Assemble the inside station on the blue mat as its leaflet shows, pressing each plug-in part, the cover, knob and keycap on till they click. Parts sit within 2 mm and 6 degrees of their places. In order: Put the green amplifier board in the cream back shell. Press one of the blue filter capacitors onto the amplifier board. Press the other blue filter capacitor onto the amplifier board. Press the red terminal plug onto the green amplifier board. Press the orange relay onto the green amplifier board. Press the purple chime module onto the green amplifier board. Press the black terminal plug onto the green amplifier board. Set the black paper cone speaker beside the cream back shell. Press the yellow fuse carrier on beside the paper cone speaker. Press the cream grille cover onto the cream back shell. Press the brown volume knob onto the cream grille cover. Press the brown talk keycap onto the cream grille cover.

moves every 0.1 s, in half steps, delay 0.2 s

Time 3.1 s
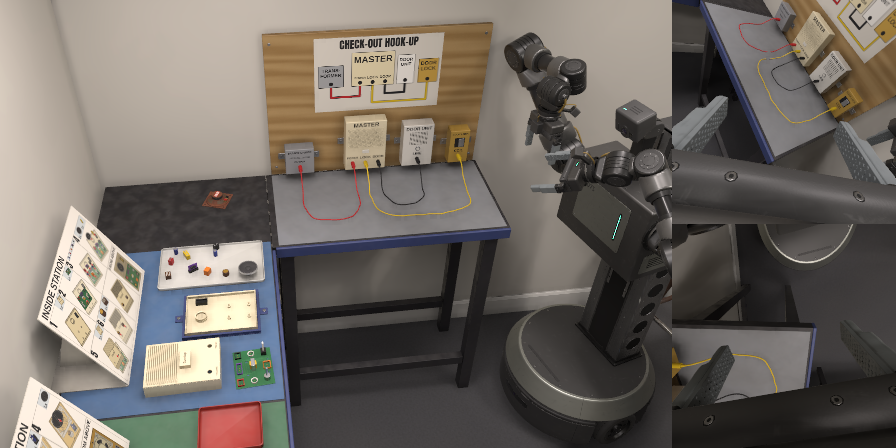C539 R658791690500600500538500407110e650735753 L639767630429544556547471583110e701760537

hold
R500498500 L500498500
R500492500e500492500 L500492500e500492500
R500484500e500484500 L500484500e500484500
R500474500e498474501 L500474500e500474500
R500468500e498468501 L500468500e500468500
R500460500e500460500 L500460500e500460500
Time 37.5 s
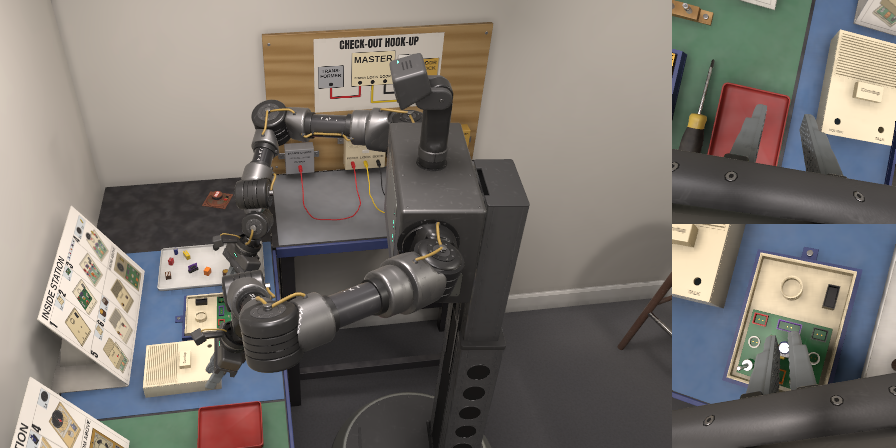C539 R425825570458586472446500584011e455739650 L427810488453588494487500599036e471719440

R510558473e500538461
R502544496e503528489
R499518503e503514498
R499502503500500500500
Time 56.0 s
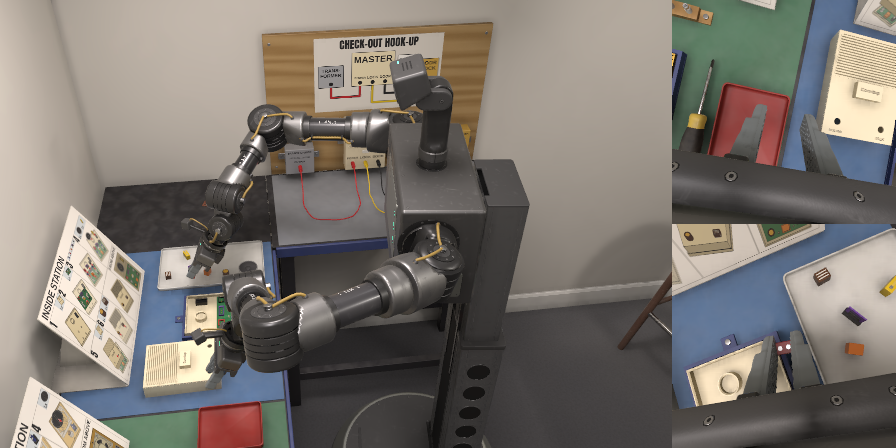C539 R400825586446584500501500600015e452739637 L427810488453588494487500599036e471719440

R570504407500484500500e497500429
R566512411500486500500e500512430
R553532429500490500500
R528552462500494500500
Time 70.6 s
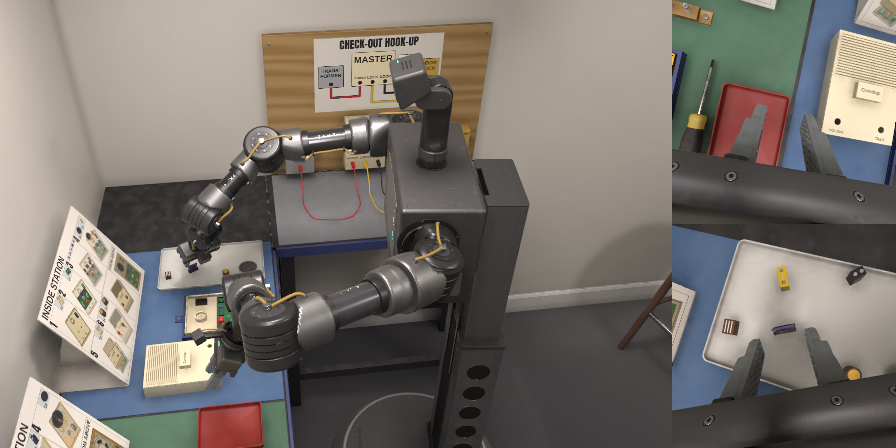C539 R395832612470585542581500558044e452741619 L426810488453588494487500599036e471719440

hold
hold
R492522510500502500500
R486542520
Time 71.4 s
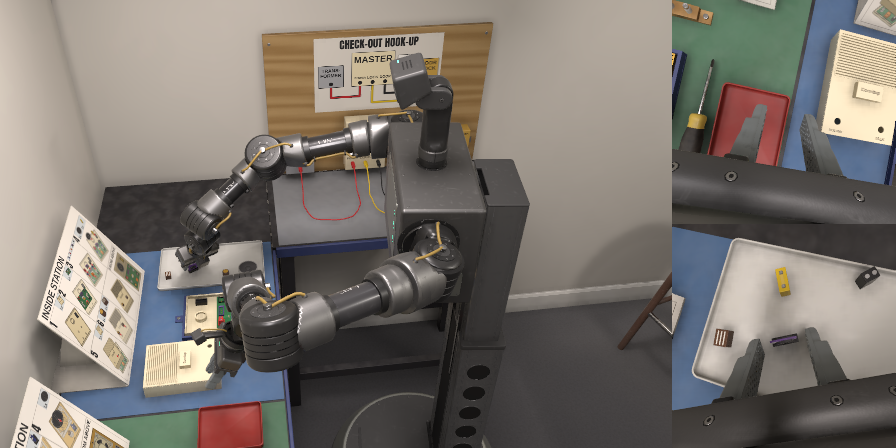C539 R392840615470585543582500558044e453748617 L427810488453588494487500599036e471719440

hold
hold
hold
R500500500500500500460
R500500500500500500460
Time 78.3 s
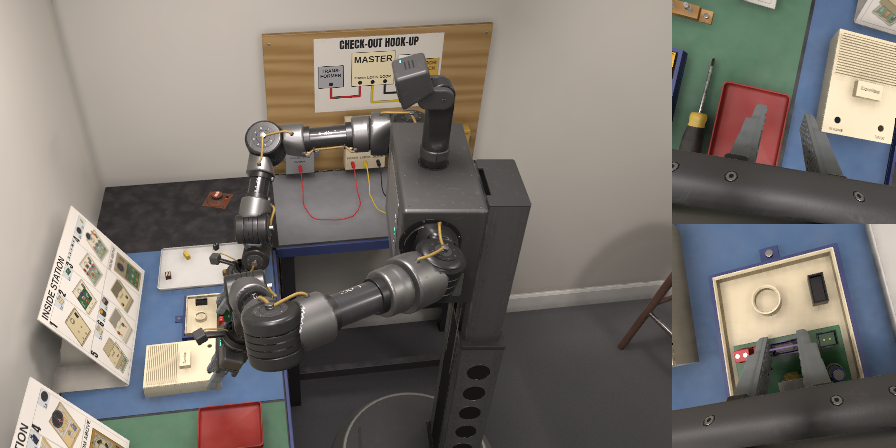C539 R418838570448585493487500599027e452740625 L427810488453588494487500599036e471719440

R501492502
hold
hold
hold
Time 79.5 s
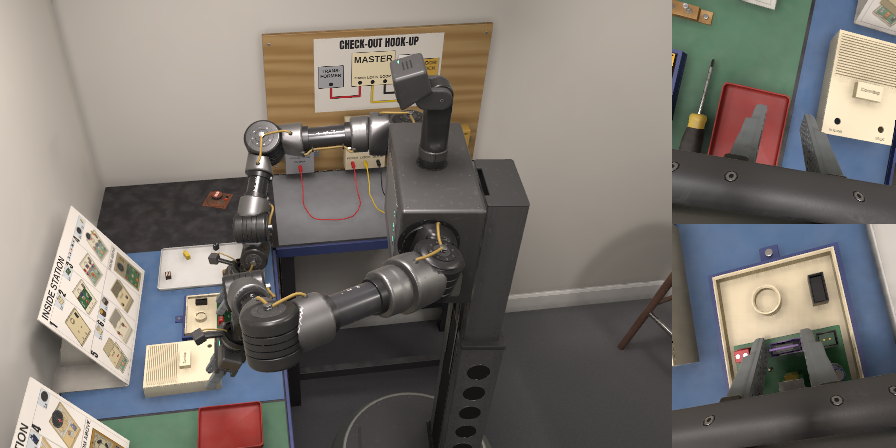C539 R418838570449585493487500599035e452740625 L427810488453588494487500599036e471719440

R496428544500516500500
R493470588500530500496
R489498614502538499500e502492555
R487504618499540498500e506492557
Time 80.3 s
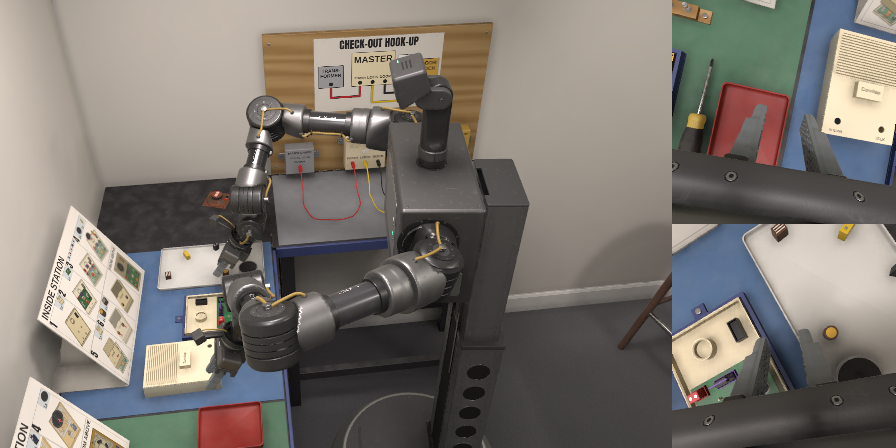C539 R415827602450586512524501597031e453730644 L426810488453588494487500599036e471719440

R492502615500540500500e517498555
R488504612500538500500e518498552
R481518605499534498500e513506546
R480534587501526497500e511522533
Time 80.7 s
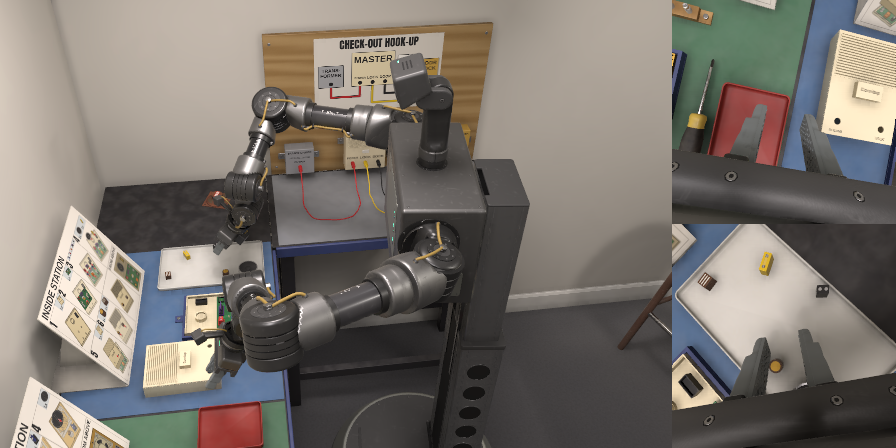C539 R413827623454586523546501589031e456731652 L427810488453588494487500599036e471719440

R485528553502514499500
hold
hold
hold
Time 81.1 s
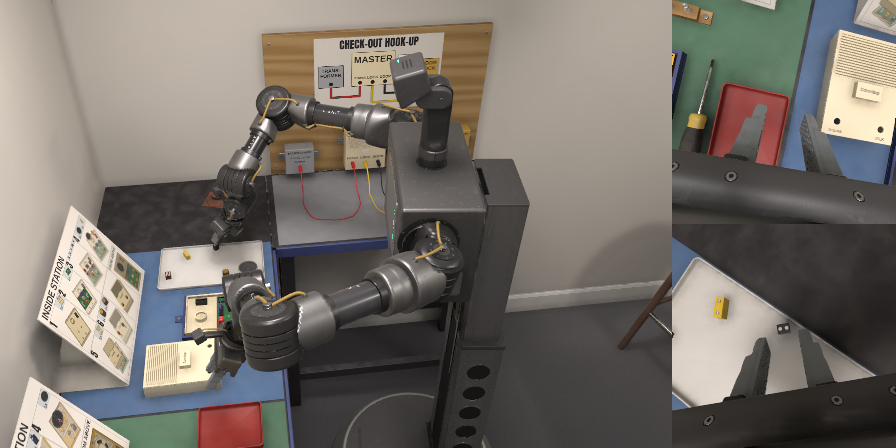C539 R410832637460586530560500580031e458733660 L427810488453588494487500599036e471719440

hold
hold
R489522509500504500500
R480540514500506500500
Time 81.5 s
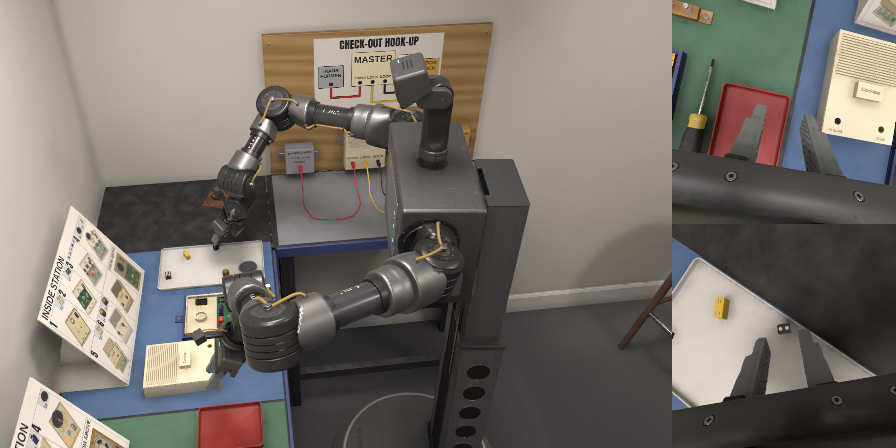C539 R410832637459586530559500580031e458733660 L427810488453588494487500599036e471719440

R479546515
R483534510
R489524509
R494514506
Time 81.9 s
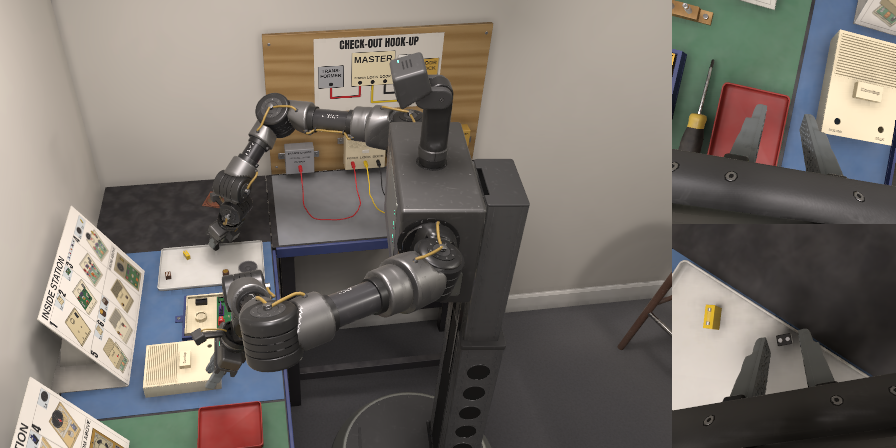C539 R406839639461586531562499579031e458738658 L427810488453588494487500599036e471719440

hold
R500502500
hold
R500500500500500500469
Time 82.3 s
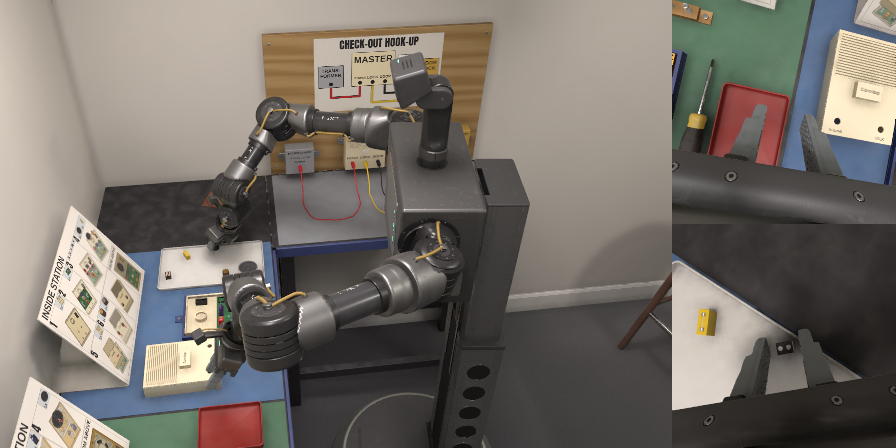C539 R405841640460586531561500579031e458741658 L427810488453588494487500599036e471719440

hold
hold
hold
hold
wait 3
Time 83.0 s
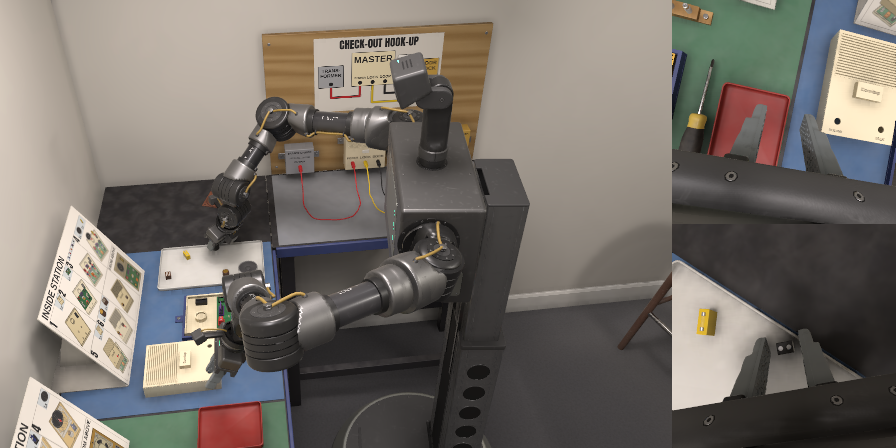C539 R405841640460586531561500579025e458741658 L427810488453588494487500599036e471719440

hold
hold
R500480500
R500444500
R503418486498496501500
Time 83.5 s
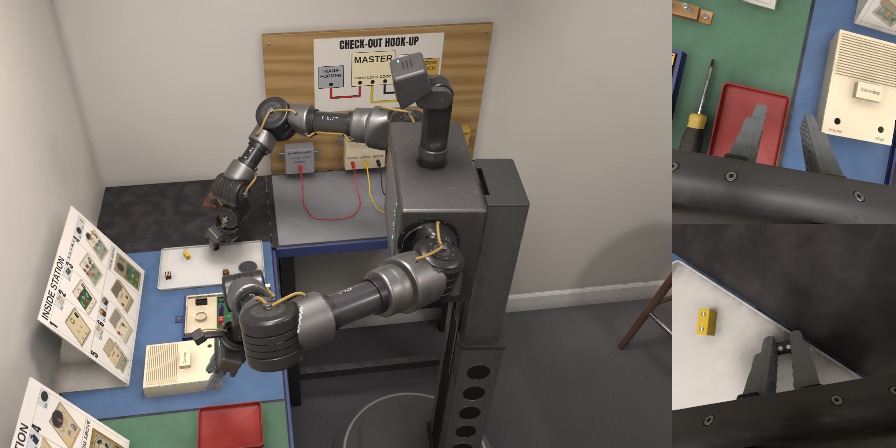C539 R405841640460586531561500579015e458741658 L427810488453588494487500599036e471719440

R508420463500486500500e497442499
R513444436500476500500e495452484
R516472414502466499500
R518492398500462500500
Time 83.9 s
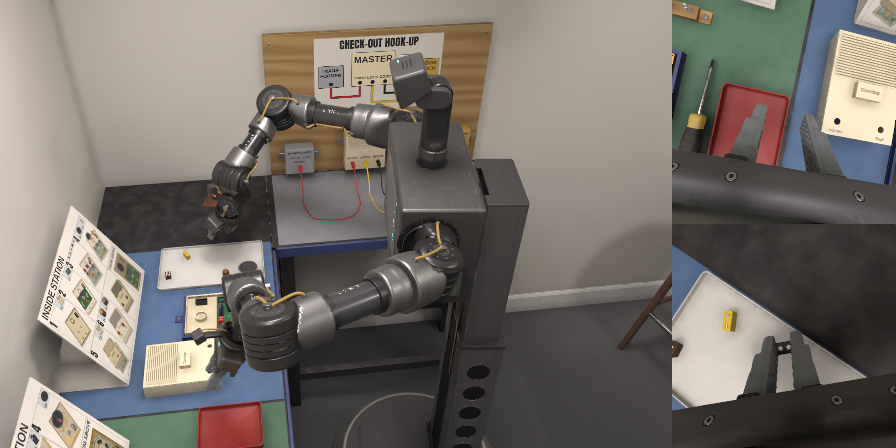C539 R406827636458586528556500583015e458730659 L427810488453588494487500599036e471719440

R520502394500458500500
R520502394499458498500
R522500396499460498500
R520498394500460500500e487498452
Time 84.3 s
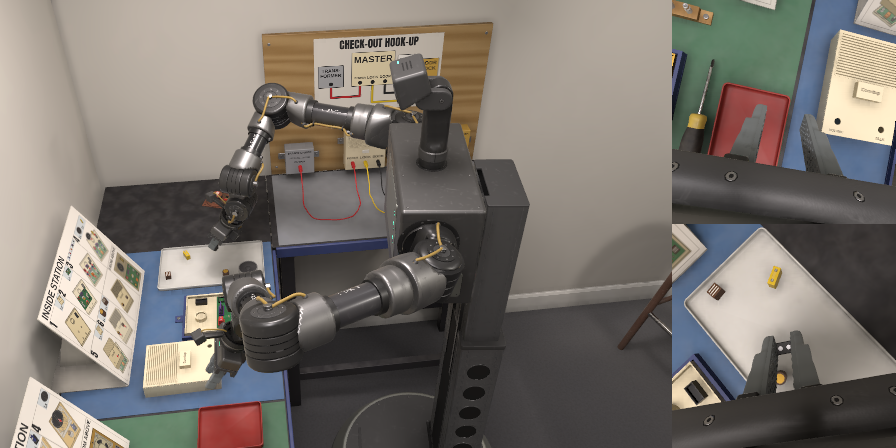C539 R409825618452586518536500593015e456729653 L427810488453588494487500599036e471719440

R522498396498460501500e489496455
R520504397500460500500
R522514401500462500500
R516532422498470501500
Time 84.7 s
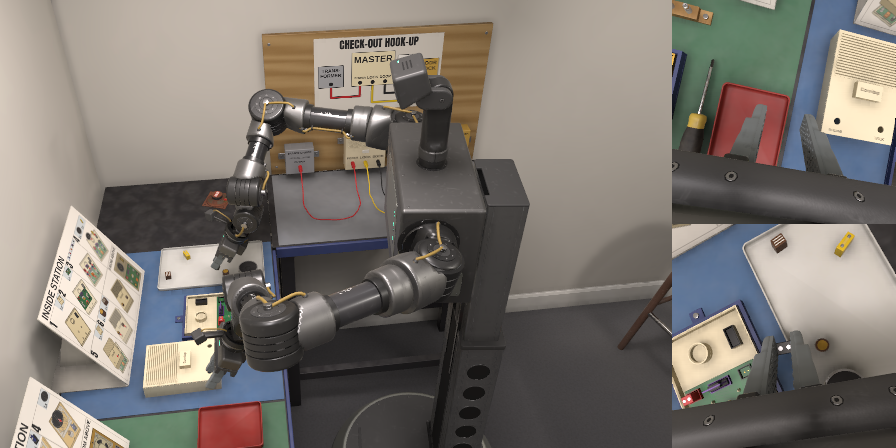C539 R413825597450586505509500600015e454728644 L427810488453588494487500599036e471719440

R509554457498482501500
R504554488
R501532502
hold
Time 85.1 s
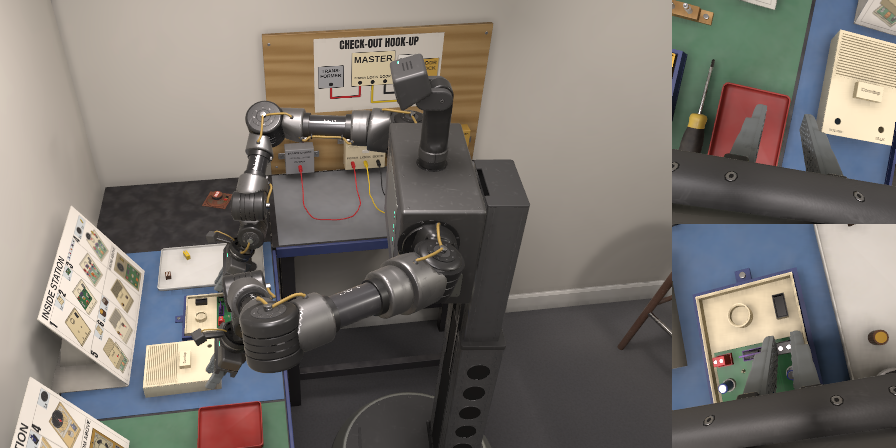C539 R417833581450586494487500599015e452736636 L427810488453588494487500599036e471719440

hold
R502498499
hold
hold
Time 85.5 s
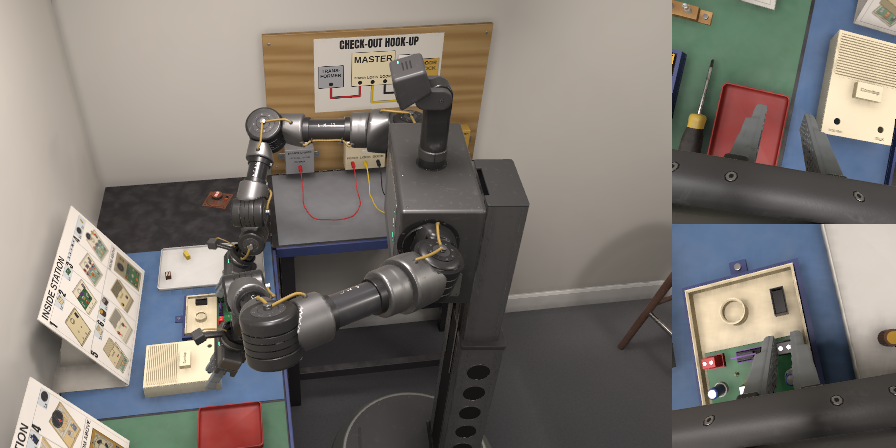C539 R417835582449586493487500599015e452737637 L427810488453588494487500599036e471719440

R500504500
R500510500
R500512500
R500512500
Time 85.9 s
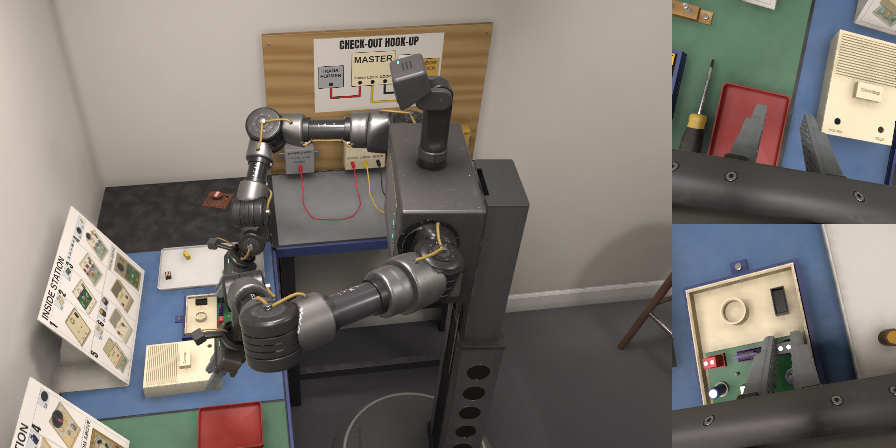C539 R417835581450586493487500599015e452738636 L427810488453588494487500599036e471719440

R500512500
R501512502
R501508502
hold
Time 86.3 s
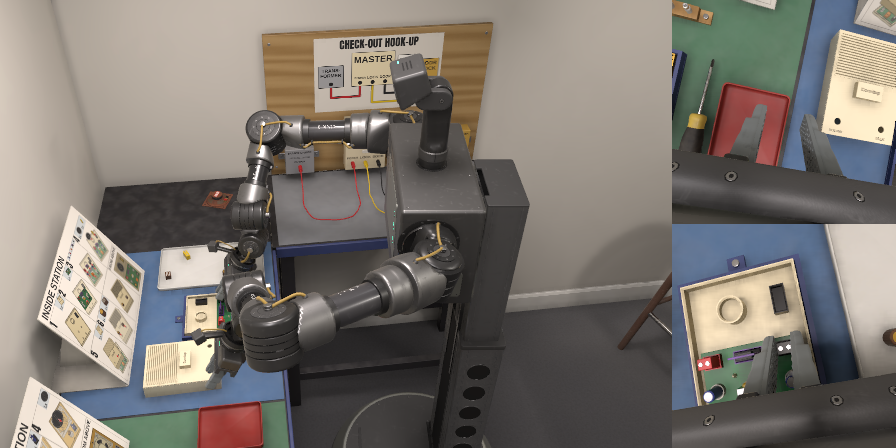C539 R416838581450586493487500599015e452740636 L427810488453588494487500599036e471719440

hold
R501510502501500497500
R500516500
R500520500e500510493
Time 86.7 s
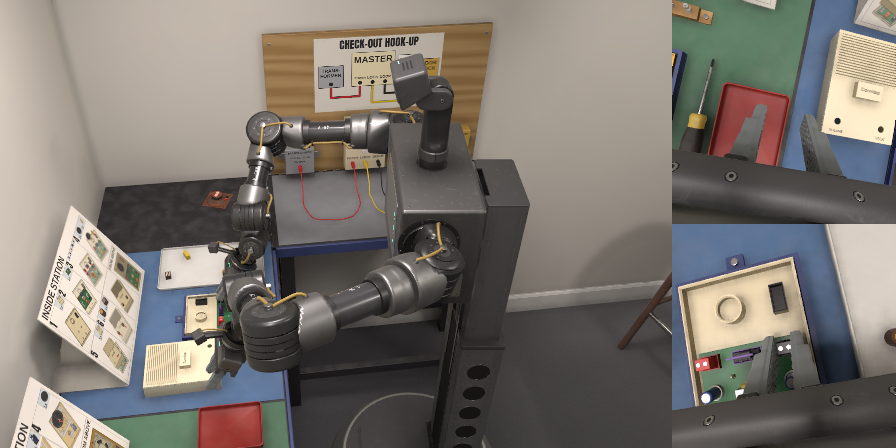C539 R417838581449586493487500599015e452740636 L427810488453588494487500599036e471719440

R501524502e500510493
R501524502
R501522502
R501514502
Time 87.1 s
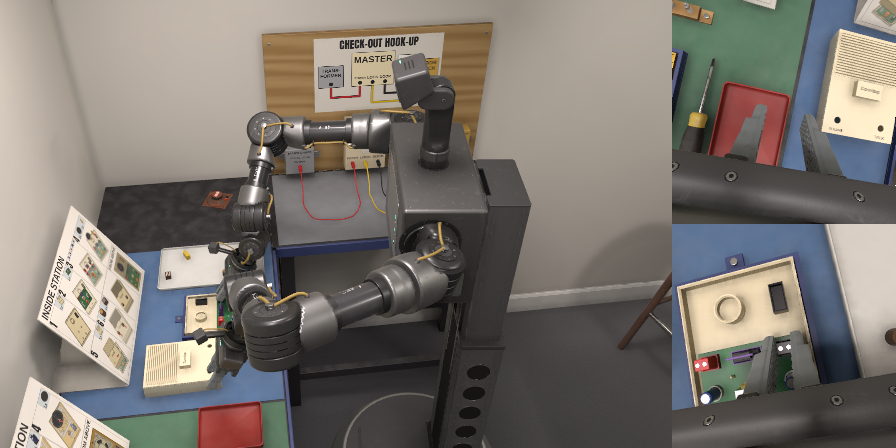C539 R417839581449586494488500599015e452740635 L427810488453588494487500599036e471719440

R501504502
R501498502
R501494502
R500492500
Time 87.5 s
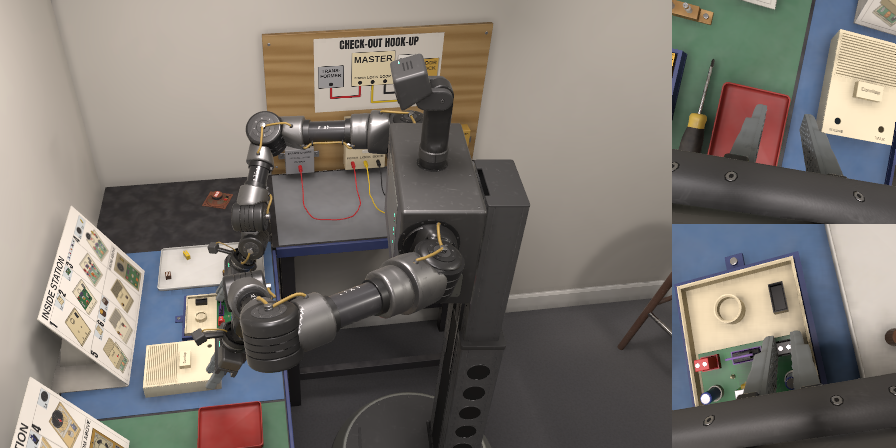C539 R416838581450586494487500599015e452739636 L427810488453588494487500599036e471719440

hold
hold
hold
hold
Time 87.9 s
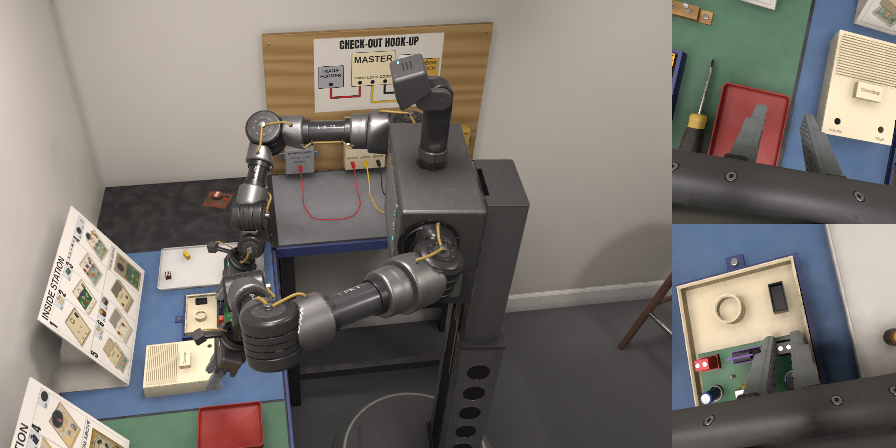C539 R416838581450587494487500599015e452739635 L427810488453588494487500599036e471719440

R501502502
R501504502500500500510
R501504502500500500508
hold
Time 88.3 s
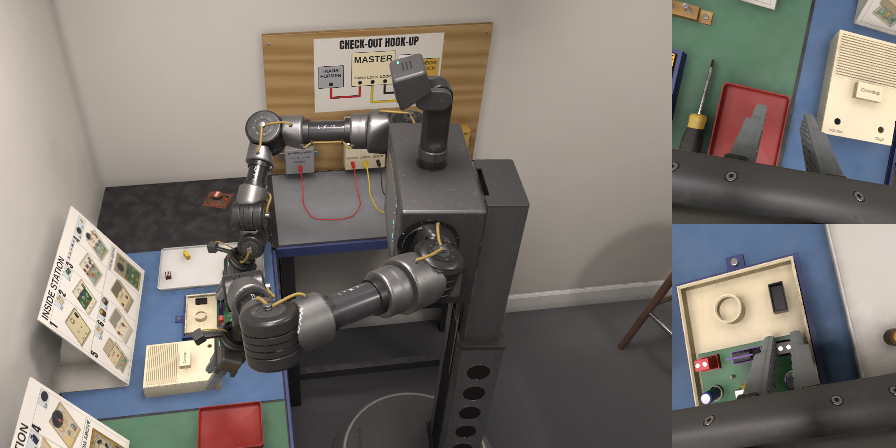C539 R416838581450587494487500599015e452739635 L427810488453588494487500599036e471719440

hold
R502494499
R502456499
R505418504
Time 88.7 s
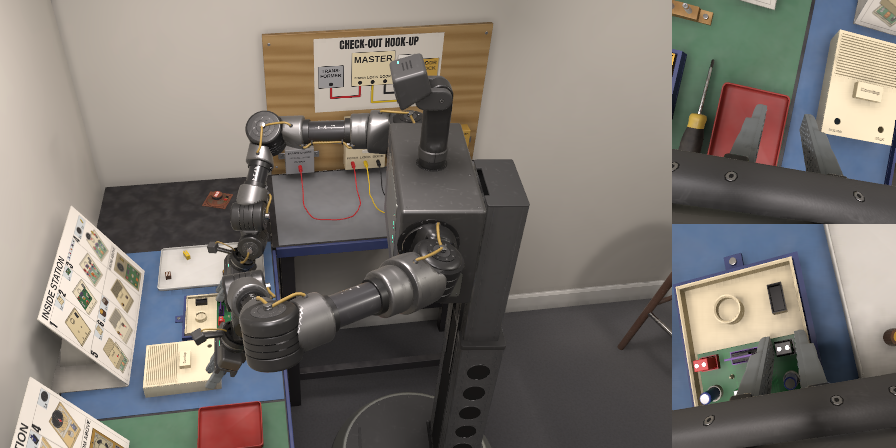C539 R417838582450587494487500599023e452739636 L427810488453588494487500599036e471719440

R524430532
R549470566500502500540e511468561
R563500586499502498540e515486575
R564504590499502498540
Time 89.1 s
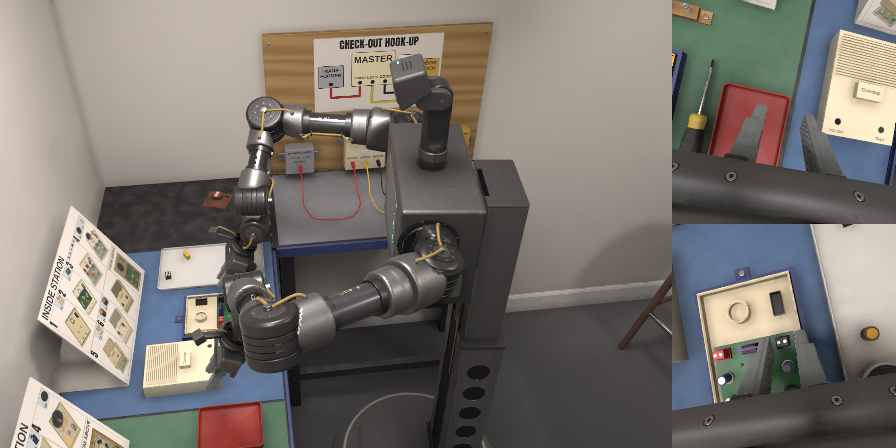C539 R421826587450586494488500599025e453730643 L427810488453588494487500599036e471719440

R564504587501502497533
R561504582
R549518573e535534586
R534532564500502500500e538550580
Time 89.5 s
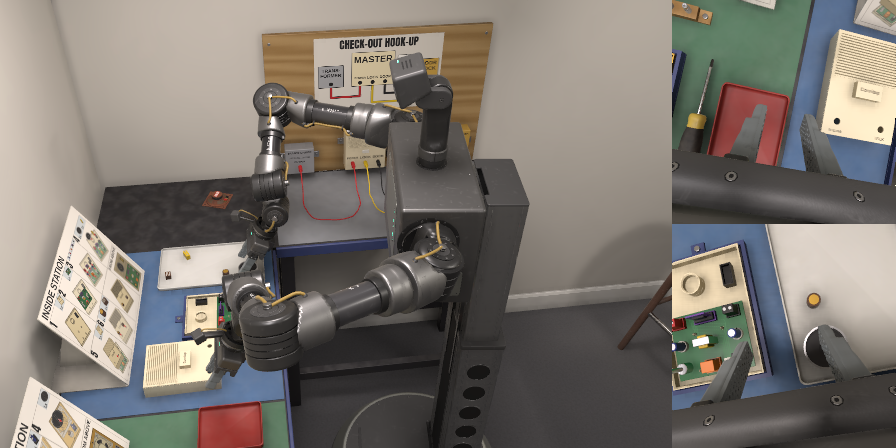C539 R433827603451587494489501599073e456729655 L427810488453588494487500599036e471719440

R515526540e525536550
R503512517
hold
hold
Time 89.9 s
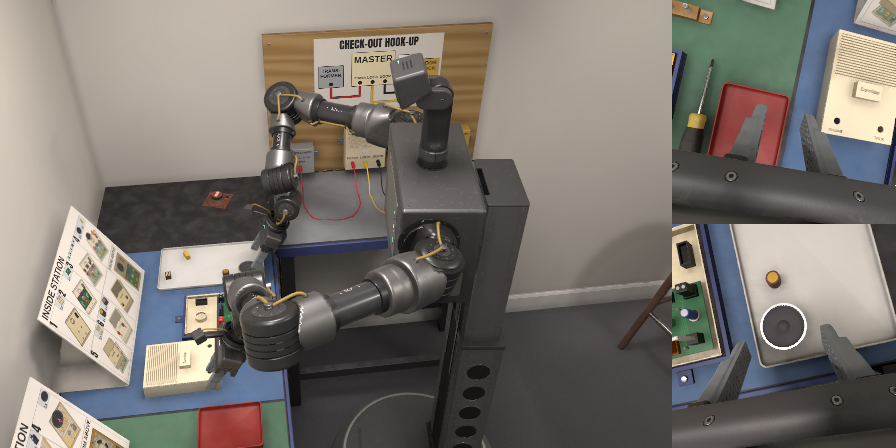C539 R438831614451587494490501599073e463736670 L427810489453588494487500599036e471719440

hold
hold
R488522500
R477542497
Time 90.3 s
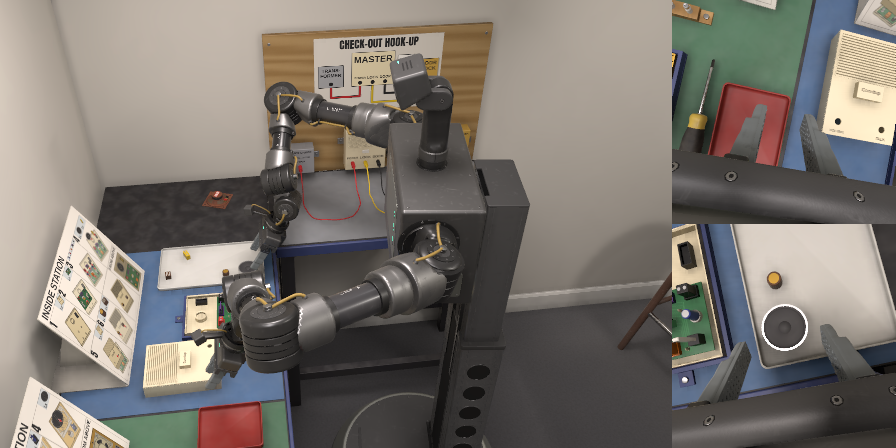C539 R438831613451587495490500599073e463736670 L427810488453588494487500599036e471719440

R475548497
R479534496
R487522498
R495514499
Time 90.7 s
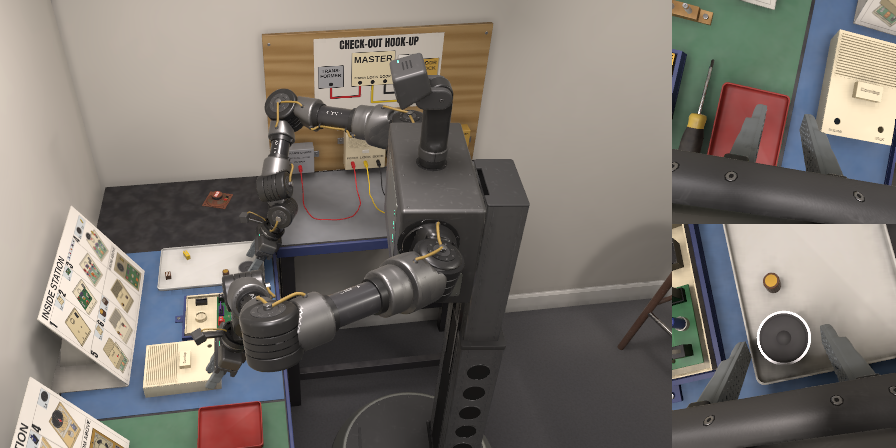C539 R434839613451587495490500599073e463742670 L427810488453588494487500599036e471719440

R497506499
hold
hold
R501500502500500500460
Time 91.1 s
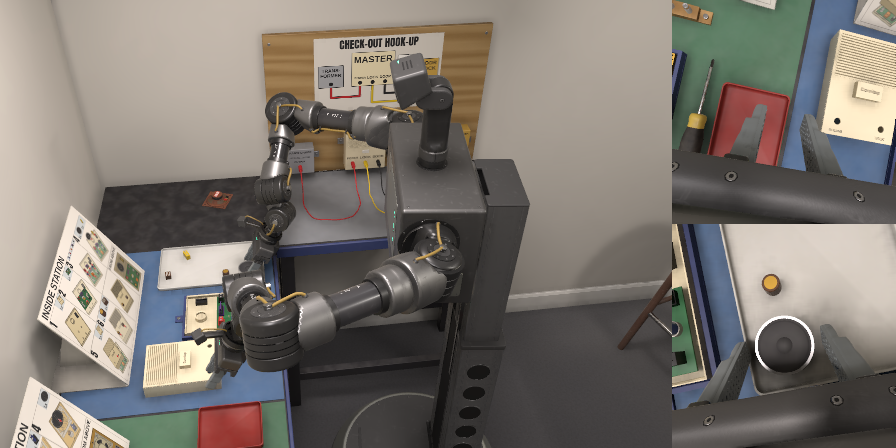C539 R433841613451587495490500599073e464744670 L427810488453588494487500599036e471719440

R501500502500500500460
R503500501500500500460
R502500499500500500460
R500494500500500500490
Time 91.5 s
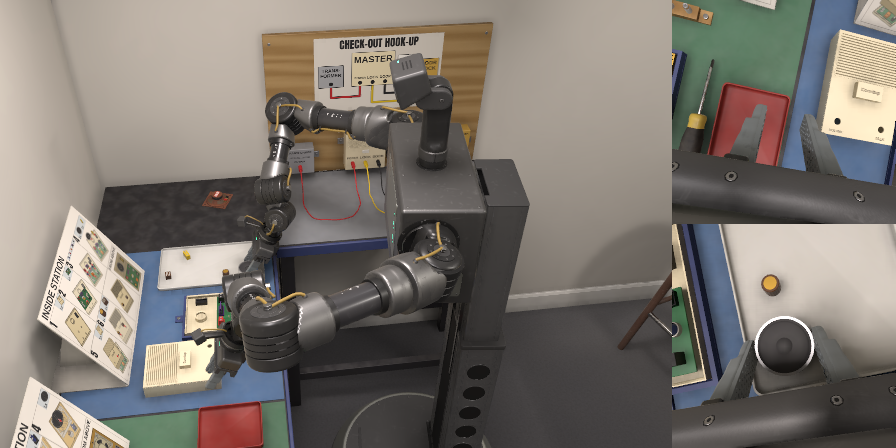C539 R433841613451587495490500599056e464744670 L427810488453588494487500599036e471719440

R499462498500500500490
R497428495500500500490
R486414476e481428472
R471428452502502499500
